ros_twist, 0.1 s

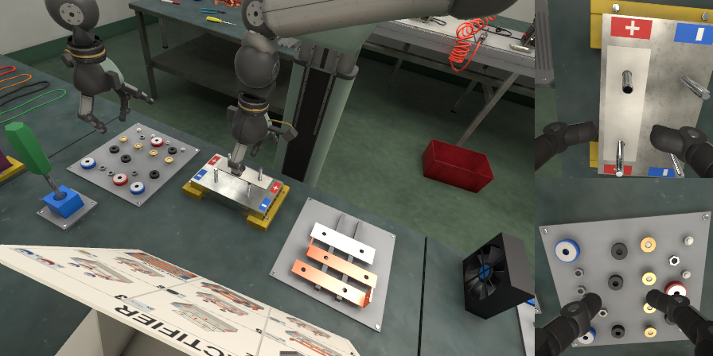R 558 -319 107, 0 0 -100, -100 0 0, 39, tips 0 -29 145, 23 103 129, 0 28 147, -23 103 129. L 482 2 78, 0 0 -100, 100 1 0, 41, tips 0 30 129, 23 -102 129, 0 -28 131, -23 -102 129. Base. Camera 903 200 517, -66 -23 -72, -44 89 12

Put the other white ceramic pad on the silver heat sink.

right_twist: {linear: {x: 0.000, y: 0.000, z: 0.000}, angular: {x: 0.00, y: 0.00, z: 0.00}}
right_gripper: {position: 0.039}
right_thumb: {thumb_x: 0.000, thumb_y: 0.000, thumb_z: 0.000}
right_index: {index_x: 0.000, index_y: 0.000, index_z: 0.000}
right_middle: {middle_x: 0.000, middle_y: 0.000, middle_z: 0.000}
right_ring: {ring_x: 0.000, ring_y: 0.000, ring_z: 0.000}
left_twist: {linear: {x: 0.035, y: 0.176, z: 0.066}, angular: {x: 0.00, y: 0.00, z: 0.00}}
left_gripper: {position: 0.042}
left_thumb: {thumb_x: 0.000, thumb_y: 0.000, thumb_z: 0.000}
left_index: {index_x: 0.000, index_y: 0.000, index_z: 0.000}
left_middle: {middle_x: 0.000, middle_y: 0.000, middle_z: 0.000}
left_ring: {ring_x: 0.000, ring_y: 0.000, ring_z: 0.000}
cmd_vel: {linear: {x: 0.000, y: 0.000}, angular: {z: 0.00}}
